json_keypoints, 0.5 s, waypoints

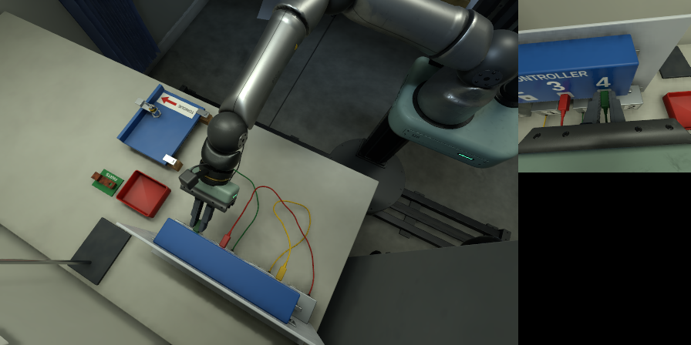R 645 -407 157, 77 0 -64, 0 -100 0, 13. Camera 645 -223 733, -28 -20 -94, -48 88 -5
{"arm": {"points": [553.1, -407.3, 234.1, 645.1, -391.0, 157.2, 645.2, -423.9, 157.3]}}

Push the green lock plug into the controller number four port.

{"arm": {"points": [551.8, -407.0, 234.0, 644.1, -382.9, 157.3, 644.2, -431.2, 157.4]}}
